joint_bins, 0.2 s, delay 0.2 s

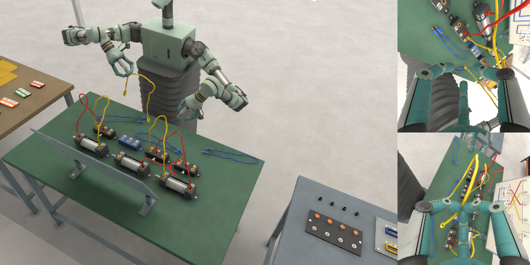R joints 96 38 -68 119 -94 77 -111, 412 3 418, 6 70 -71, 100 -9 0, 1, tips 0 -14 133, 6 3 134, -5 2 133. L joints 39 59 -6 115 147 -131 -99, 424 317 297, 19 -51 -84, 96 -10 27, 41, tips 0 29 147, 25 -14 147, -24 -14 147. Torso joints 436. Base. Camera 1335 811 1234, -64 -28 -71, -45 89 6

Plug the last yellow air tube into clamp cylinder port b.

128 128 128 128 128 128 128 0 128 128 128 128 128 128 128 128 128 119 108 125 148 108 132 143 74 128 128 128 128 128 128 128 128 128 128 128 128 128
